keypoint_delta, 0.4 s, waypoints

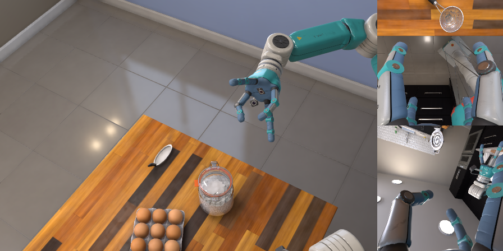R 81 731 587, -38 4 -92, 80 -48 -35, 36, tips 0 -24 123, 97 0 108, 0 25 123, -97 0 108. L 189 905 252, 0 100 0, -21 0 98, 126, tips 0 73 123, 73 0 123, 0 -73 123, -73 0 123. Camera 1248, -6 79 61, 100 8 0

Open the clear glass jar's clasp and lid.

R466546555419433589406419565t500500500i499500501m500500500r501500501 L500500500
